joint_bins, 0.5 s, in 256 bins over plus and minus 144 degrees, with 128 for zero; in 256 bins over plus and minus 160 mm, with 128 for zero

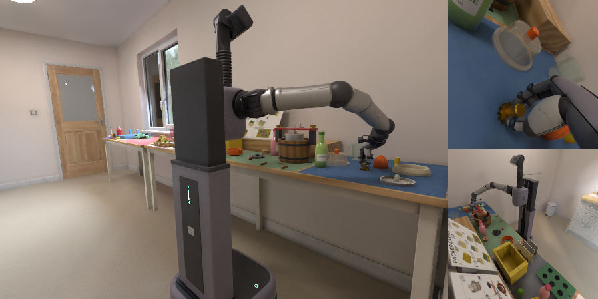R joints 108 68 39 63 -25 -47 -78, 510 -435 767, 0 0 -100, 78 62 0, 16, tips 13 22 105, 21 51 106, 5 50 106, -9 34 55. Torso joints 677. Base. Camera -608 -688 998, 68 72 -15, 73 -69 -3

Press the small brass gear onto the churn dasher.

128 128 128 128 128 128 128 0 128 136 126 127 127 127 128 125 127 128 128 125 128 128 128 128
